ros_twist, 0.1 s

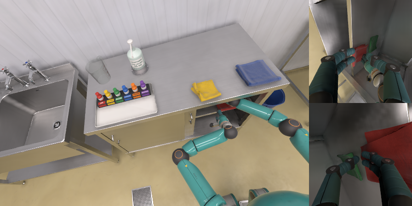R 830 -124 594, 61 -22 -76, -71 27 -65, 5, tips 0 -11 145, 12 10 147, -12 10 147. L 656 24 678, 73 -15 -66, 67 1 74, 25, tips 0 21 146, 12 -21 147, -12 -21 147. Base. Camera 260 365 1665, 53 6 -85, -17 -97 -18

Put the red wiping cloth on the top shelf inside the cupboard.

right_twist: {linear: {x: 0.000, y: -0.001, z: -0.040}, angular: {x: 0.00, y: 0.00, z: 0.00}}
right_gripper: {position: 0.005}
right_thumb: {thumb_x: 0.000, thumb_y: 0.000, thumb_z: 0.000}
right_index: {index_x: 0.000, index_y: 0.000, index_z: 0.000}
right_middle: {middle_x: 0.000, middle_y: 0.000, middle_z: 0.000}
left_twist: {linear: {x: 0.000, y: 0.000, z: 0.000}, angular: {x: 0.00, y: 0.00, z: 0.00}}
left_gripper: {position: 0.025}
left_thumb: {thumb_x: 0.000, thumb_y: 0.000, thumb_z: 0.000}
left_index: {index_x: 0.000, index_y: 0.000, index_z: 0.000}
left_middle: {middle_x: 0.000, middle_y: 0.000, middle_z: 0.000}
cmd_vel: {linear: {x: 0.000, y: 0.000}, angular: {z: 0.00}}
